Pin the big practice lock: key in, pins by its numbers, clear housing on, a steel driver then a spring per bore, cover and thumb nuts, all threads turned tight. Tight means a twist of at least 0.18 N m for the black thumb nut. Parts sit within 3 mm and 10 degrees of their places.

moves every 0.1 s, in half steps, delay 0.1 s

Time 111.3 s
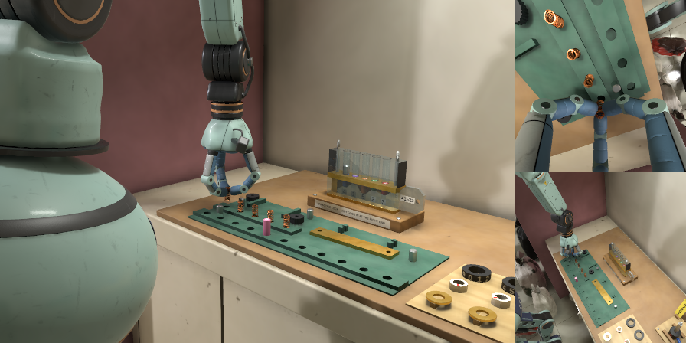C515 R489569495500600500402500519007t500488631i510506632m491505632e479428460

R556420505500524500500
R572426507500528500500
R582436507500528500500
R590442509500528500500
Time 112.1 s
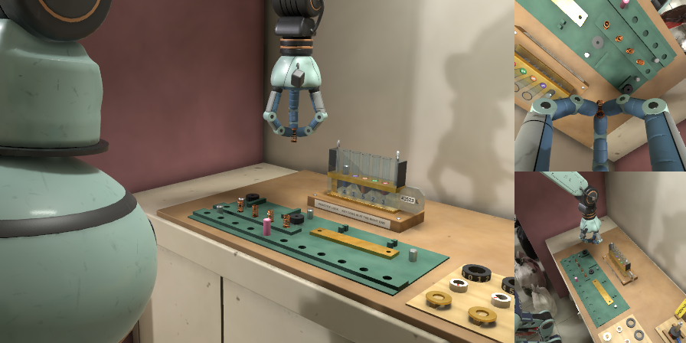C515 R525543498500600500418500557007t500488631i510506632m491505632e488421447

R596488508500526500500
R588502507500524500500
R562518505500516498500
R538530505
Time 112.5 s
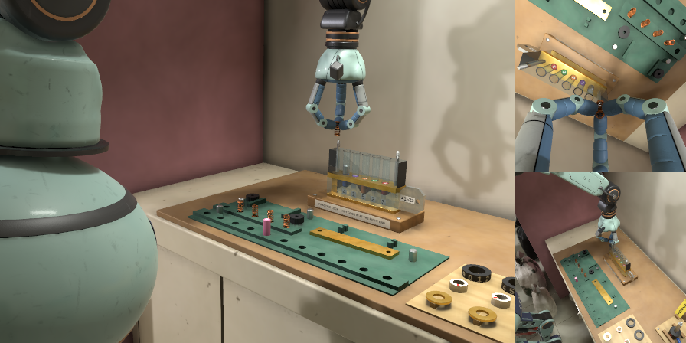C515 R542542499499600500428500569007t500488631i510506632m491505632e495426447

R518524502
hold
R500500500
R498500500
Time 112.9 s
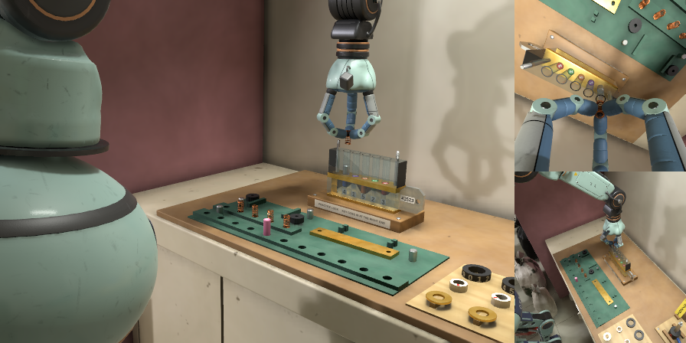C515 R545546500500600500429500570007t500488631i510506632m491505632e499431449

hold
R500506502500502500500
R498510502
R498514502
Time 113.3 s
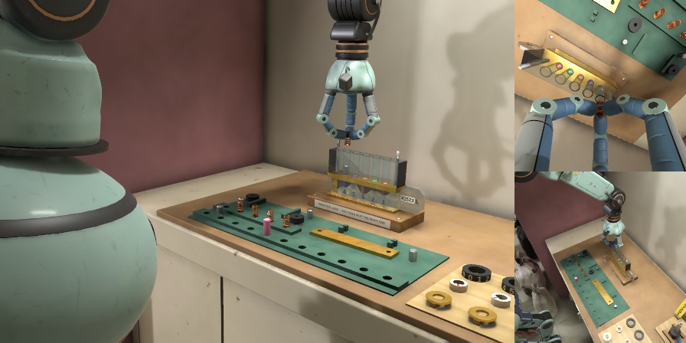C515 R545547500500600500429500571007t500488631i510506632m491505632e499432449

R500514502
R500516500
R500516500
R500512500
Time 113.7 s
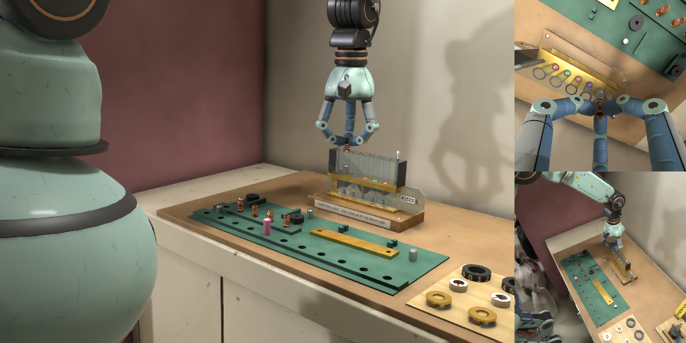C515 R545550500500600500429500571007t500488631i510506632m491505632e500433450

hold
hold
R500500500500506500500t500504498i494496496m505496496
R500500500500510500500t500501499i497498498m502498498
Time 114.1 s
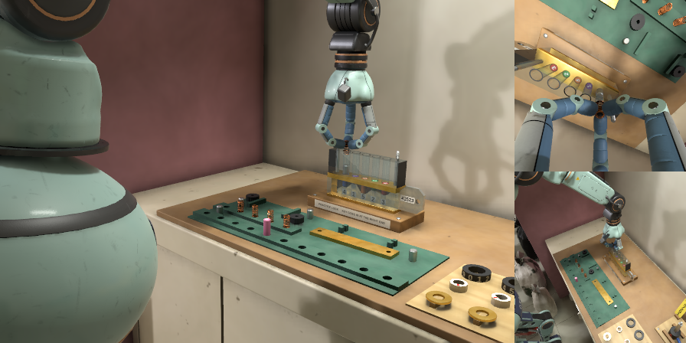C515 R545551500500600500430500571007t500488631i510506632m491505632e500434450

R500500500500510500500t500499500i501500500m499500500
R500496500500510500500t500497500i502502500m498502500
R498478500t500496500i504503500m496503500
R494460498t500489500i510506500m488507500
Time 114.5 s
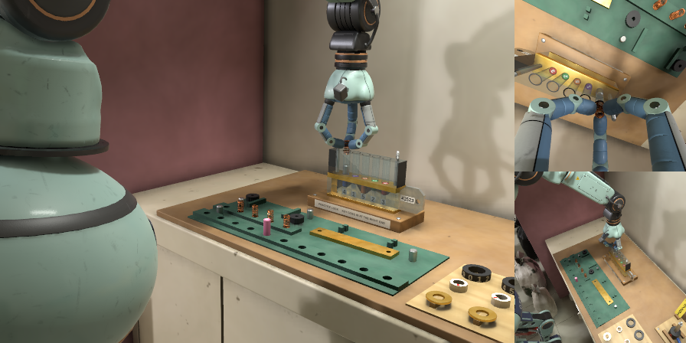C515 R545549500500600500435500576013t500484632i512507632m489507632e499433450

R480460496500498500500t500491500m490506500
R462470491500494502500t500494501i506504501
R440490487500490502500
R418510483500486500500m499500501
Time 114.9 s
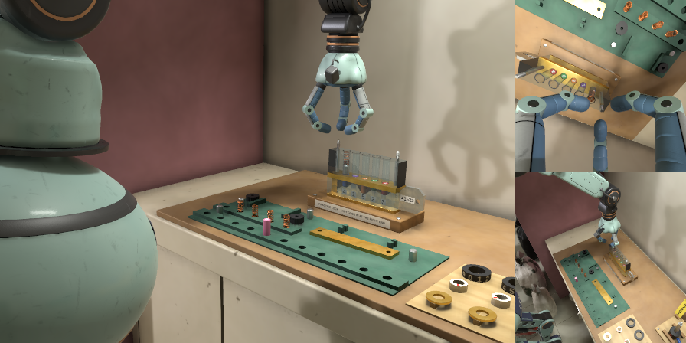C515 R537543498500600500432500574032t500475633i521512633m479512632e494425447

R406530480500484500500
R402540480500484500500
R402548478498484502500
R406552480500482502500
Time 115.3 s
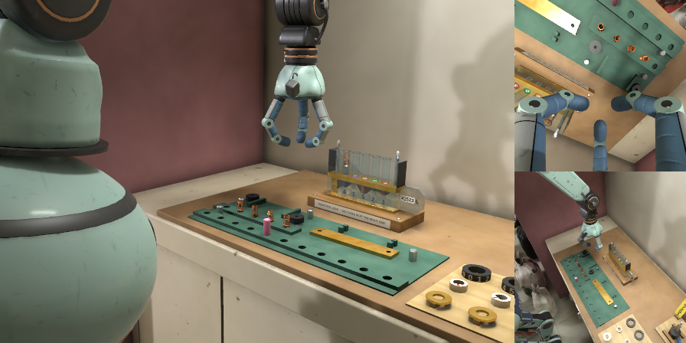C515 R516551494500600500424500565033t500475633i521512633m479512633e487421448

R408556480500482502500
R408558480500482500500
R410560481500484500500
R414560481500484502500
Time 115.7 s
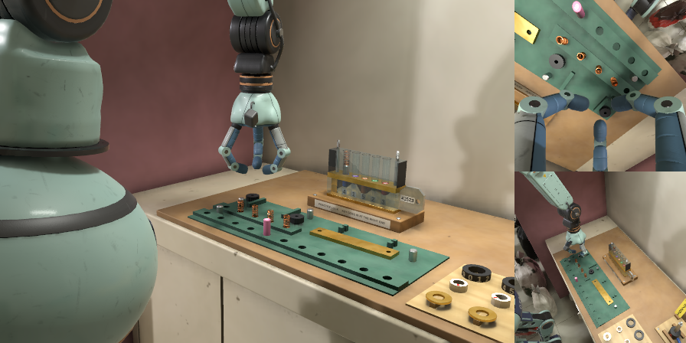C515 R496564489500600500416500554033t500475633i521512633m479512633e482423454

R430550485500490502500
R448536489500494500500
R470520494
hold
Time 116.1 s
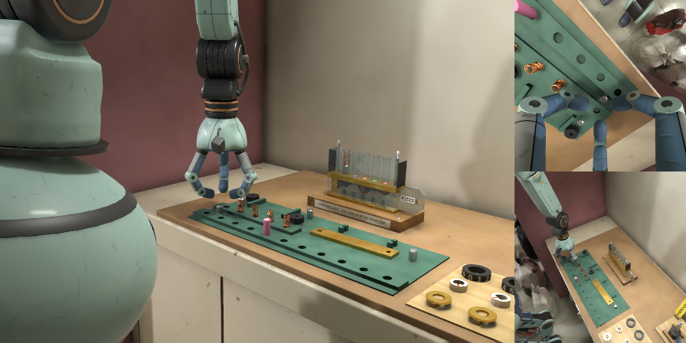C515 R485572487500600500413500549033t500475633i521512633m479512633e478427460

hold
hold
hold
R500512500t500506500i496497500m505497500
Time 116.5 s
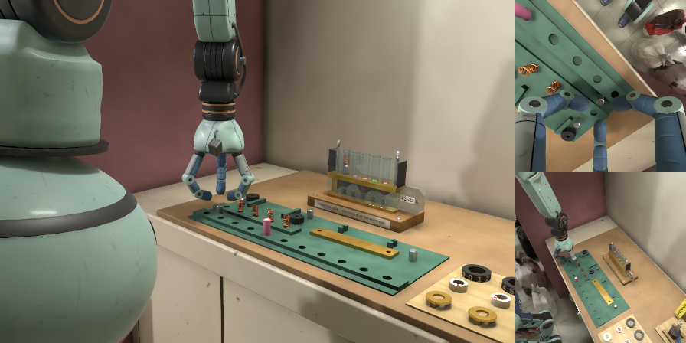C515 R485572487500600500413500550033t500475633i521512633m479512633e478427460

R500524500
R500528500i496497500m505497500
R500526500t500504500i495497500m505497500
R500520500t500503500i495498500m505497500
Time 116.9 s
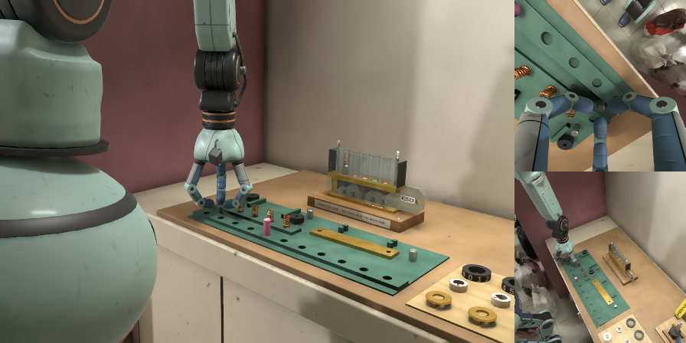C515 R485577487500600500413500550021t500482633i516509633m485509633e480432463

R500514500t500504500i495498500m505497500
Rt500504500i495497500m505497500
R500502500t500504500i495497500m505497500
Rt500505500m505497500
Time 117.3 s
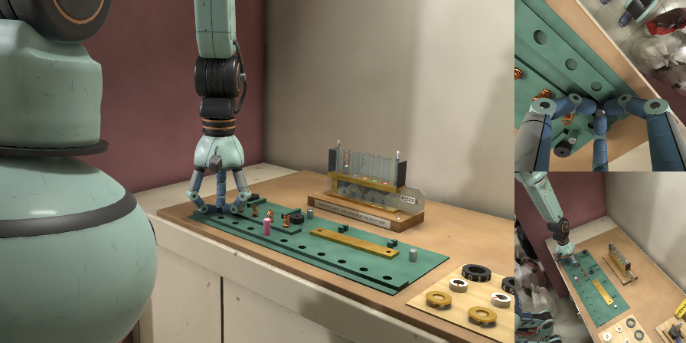C515 R485579487500600500413500550010t500486633i511507633m490506634e480433463

Rt500501499i498499499m502499498
Rt500503497i496497496m505497495
Rt500505495i493495493m508496492
Ri492495494m509495493
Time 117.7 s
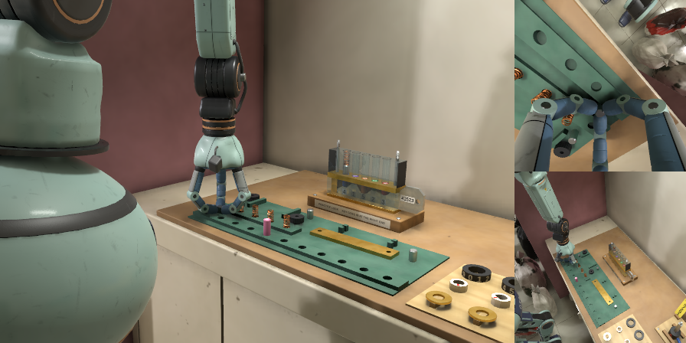C515 R485579487500600500413500550007t500487632i510506632m491505632e480433463

hold
Rm508496495
hold
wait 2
R502476502
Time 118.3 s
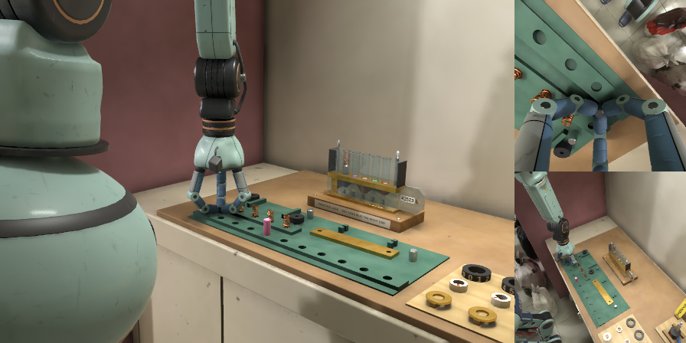C515 R485579487500600500413500550007t500487632i510506632m491505632e480433464

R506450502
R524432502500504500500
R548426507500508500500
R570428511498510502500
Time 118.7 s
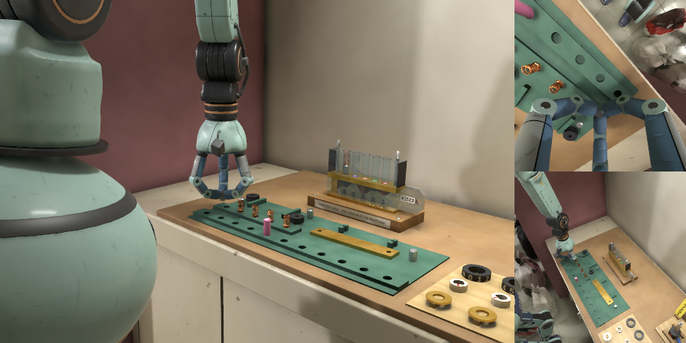C515 R488568487500600500414500551007t500487632i510506632m491505632e480424455

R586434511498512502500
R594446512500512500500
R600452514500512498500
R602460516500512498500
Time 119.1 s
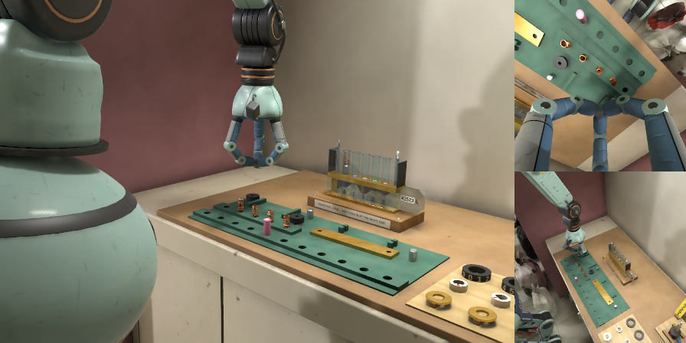C515 R507554490499600500419499558002t500489631i508504630m494503631e485420448

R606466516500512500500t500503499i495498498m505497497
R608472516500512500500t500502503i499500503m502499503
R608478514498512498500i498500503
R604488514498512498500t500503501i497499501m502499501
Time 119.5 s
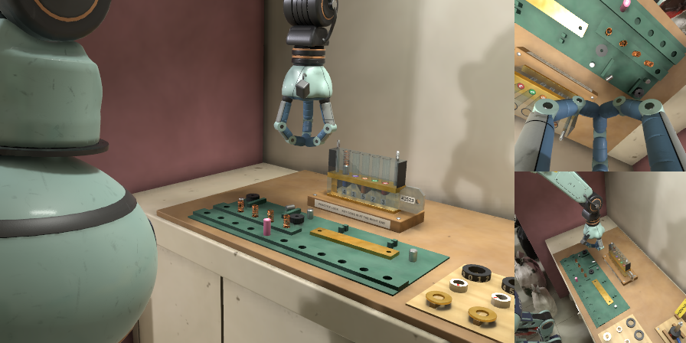C515 R530547494499600500424499566000t500491632i507504632m494503633e493424446

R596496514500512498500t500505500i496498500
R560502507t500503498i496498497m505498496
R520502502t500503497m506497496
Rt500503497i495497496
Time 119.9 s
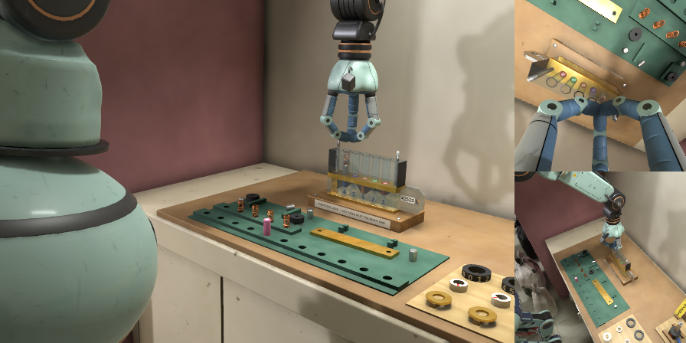C515 R546546496499600499429500570000t500492634i506504634m494503634e500430447

Rt500504498
R494496498500502500500t500502498i497499498m503498497
R480490498500506500500t500495499i504503499m496503498
R458490495500526500500t500487501i512507500m487507499
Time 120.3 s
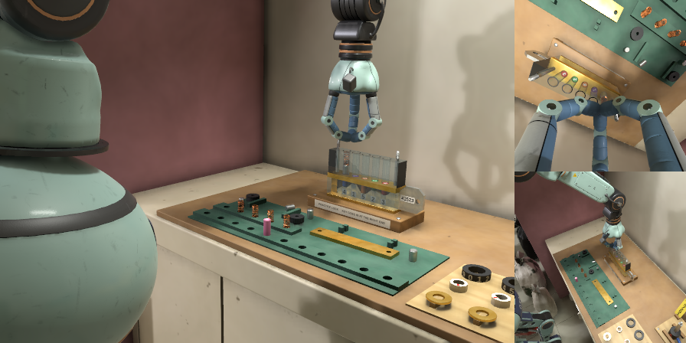C515 R546546496500600500429500571000t500492633i507504633m494503634e499430447

R434496495500556500500t500485500i514508500m485509499
R420510493500576500500
R414524491500586500500
R420540491500590500500
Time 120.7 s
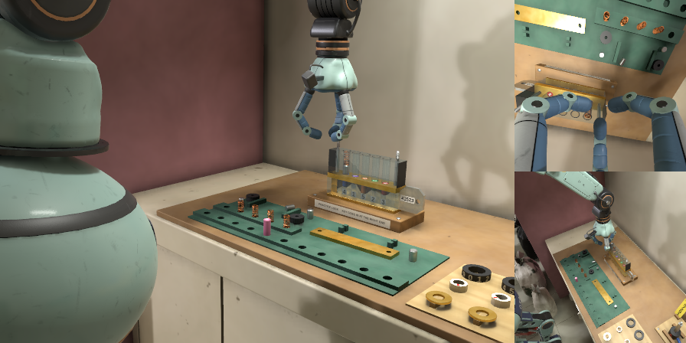C515 R533546494500600500459500591028t500477633i519511633m481511632e493424446

R428558493498592500500
R442570495498590500500
R456580495500592500500
R472580496500580500500
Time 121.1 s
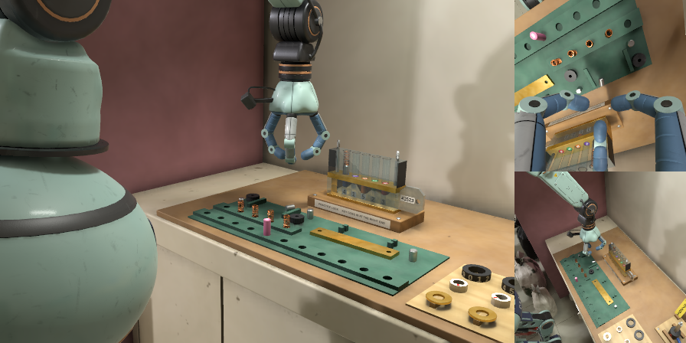C515 R518557493500600499525501597033t500476633i521512633m479512632e490425450

R484574496500558500500
R492554500502534500500
R498526500502514500500
R500506500500504500500
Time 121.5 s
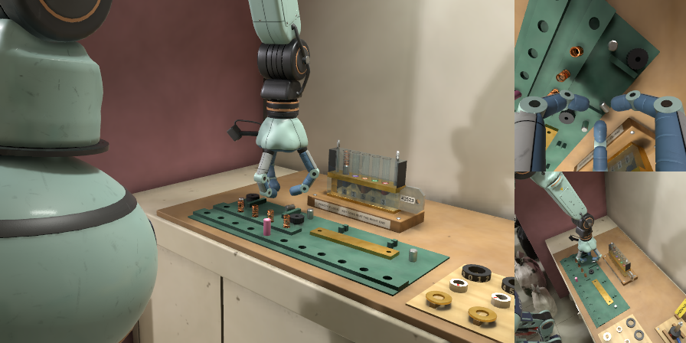C515 R513573492500600500564500577033t500476633i521512633m479512632e492434457

hold
hold
R500510500
R500518498
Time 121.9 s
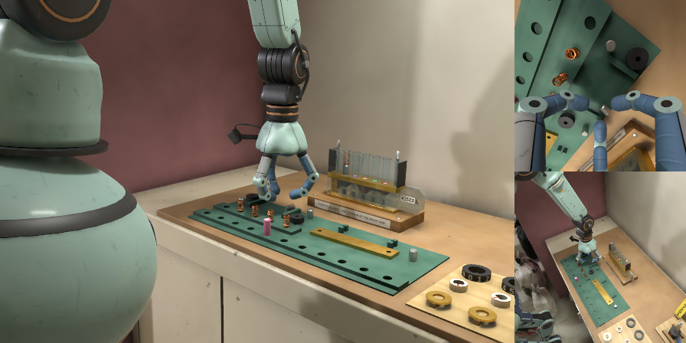C515 R513573492500600500566500575033t500476633i521512633m479512632e493435457

R500522498500500498500
R500518500
R500512502
R500506504
